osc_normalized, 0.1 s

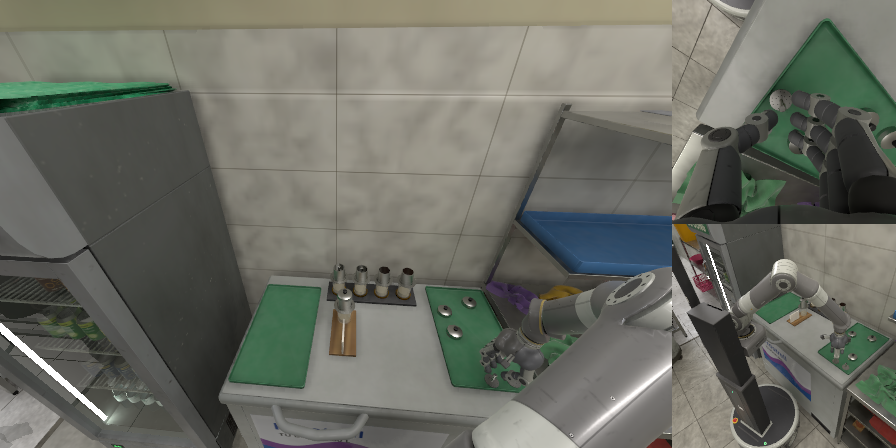R 339 -462 85, 8 3 -100, 94 32 8, 16, tips 0 -20 176, 30 18 178, 0 19 178, -30 18 178. Base. Camera 28 138 902, 83 -17 -54, -20 -98 0

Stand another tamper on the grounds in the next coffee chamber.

[0.002, 0.002, -0.025, 0.000, 0.000, 0.000, 0.77, 0.000, -0.014, 0.000, 0.000, 0.023, -0.001, 0.000, 0.018, 0.000, 0.000, 0.020, 0.000, 0.000, 0.000, 0.000]
